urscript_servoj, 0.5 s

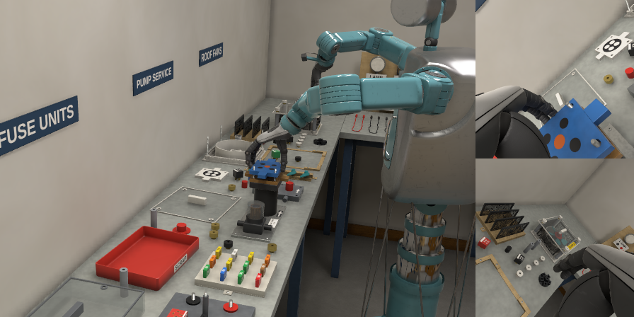R joints 114 61 -100 123 72 -115 129, 427 -361 278, 0 0 -100, 26 -97 0, 96, tips 15 -12 123, 24 105 124, 6 106 125. L joints 105 51 -115 124 44 -66 88, 483 202 157, 1 0 -100, -100 -1 -1, 79, tips 15 -2 124, 24 -95 126, 7 -96 125. Torso joints 323. Base. Camera 166 1733 699, 25 -92 -32, -96 -27 4
servoj([1.9936, 1.0724, -1.7533, 2.1383, 1.2570, -2.0103, 2.2471]) # right
rq_move(0) # right
set_thumb([0.015, -0.012, 0.123]) # right
set_index([0.024, 0.105, 0.124]) # right
set_middle([0.006, 0.106, 0.125]) # right
servoj([1.8250, 0.8904, -2.0024, 2.1614, 0.7653, -1.1464, 1.5432]) # left
rq_move(46) # left
set_thumb([0.015, -0.002, 0.124]) # left
set_index([0.024, -0.095, 0.126]) # left
set_middle([0.007, -0.096, 0.125]) # left
set_torso([0.323])
set_base([0.000, 0.000, 0.0000])

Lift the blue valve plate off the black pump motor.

servoj([2.0680, 1.0631, -1.7965, 2.1289, 1.2967, -2.0072, 2.2394]) # right
servoj([1.9968, 0.9476, -1.9303, 2.1820, 1.0028, -1.2025, 1.3940]) # left
rq_move(86) # left
set_thumb([0.016, -0.024, 0.124]) # left
set_index([0.023, -0.085, 0.127]) # left
set_middle([0.006, -0.085, 0.125]) # left
set_torso([0.322])
